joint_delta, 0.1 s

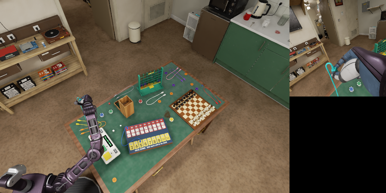R joints 141 55 -100 66 114 -68 59, 546 -284 533, 33 75 -57, 92 -40 0, 2, tips 12 29 104, 13 50 105, 6 38 54, -8 35 49, -18 34 44. Torso joints 540. Base. Camera -134 -680 1472, 58 -4 -81, -7 -100 0

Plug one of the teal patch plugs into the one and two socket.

R500500500500500500500498t501506499i501495498m500500500r499499500l500500500 B500500500
